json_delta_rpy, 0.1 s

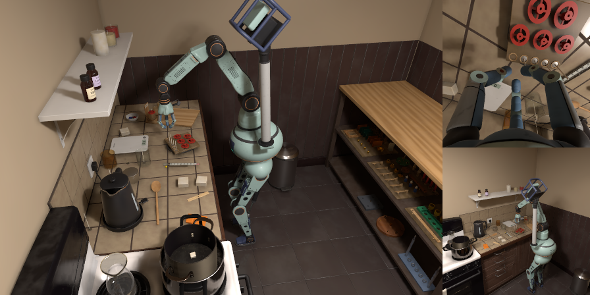R 477 38 1048, 1 -1 -100, -6 100 -1, 19, tips 0 -18 147, 15 9 147, -15 8 146. Base. Camera 328 1704 2034, -8 -81 -57, -99 11 -2

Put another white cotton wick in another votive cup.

{"arm": {"position": {"x": -1.3, "y": 6.6, "z": -2.9}, "grip": 0.14}}
